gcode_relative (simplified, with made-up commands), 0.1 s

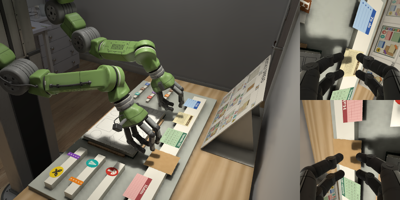R 615 -86 87, 57 0 -82, -82 0 -57, 22, tips 18 -19 146, 18 19 146, -18 19 146, -18 -19 146. L 603 187 88, 50 18 -84, 80 28 54, 22, tips 18 19 147, 18 -19 146, -18 -19 146, -18 19 146. Base. Camera 868 -663 657, -35 77 -53, 90 43 5

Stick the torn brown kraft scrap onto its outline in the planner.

T2 G91 G1 X2.4 Y-2.6 Z-0.4 A0.0 B-0.5 C-4.1 S22.6
